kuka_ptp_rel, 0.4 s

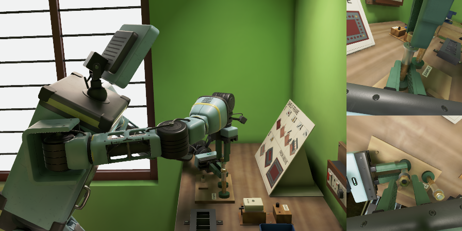R joints 120 -4 -79 59 -93 100 24, 557 63 129, -1 1 -100, 64 -77 -1, 30. L joints 59 38 -40 110 -105 34 -24, 555 68 60, 49 -84 -25, -86 -51 1, 15. Torso joints 386. Base. Camera 500 -1390 662, -8 97 -25, 100 7 -4

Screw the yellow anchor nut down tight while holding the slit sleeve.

R: PTP_REL {A1 0.45, A2 -0.16, A3 -0.72, A4 -0.47, A5 0.90, A6 -0.22, A7 -45.12}
L: PTP_REL {A1 -0.01, A2 0.02, A3 0.01, A4 0.00, A5 0.05, A6 -0.01, A7 -0.04}
L: GRIP(0.0)
